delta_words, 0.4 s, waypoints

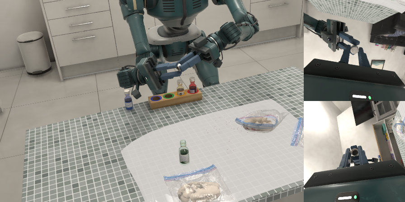R 27 469 1046, 86 -27 -44, 33 94 8, 23. L 46 461 1053, -86 32 -41, 40 -9 -91, 25. Base. Camera 745, -5 48 87, 99 11 0

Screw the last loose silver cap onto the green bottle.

R right 0 open 17 L tipaway 0 close 25 B500500500
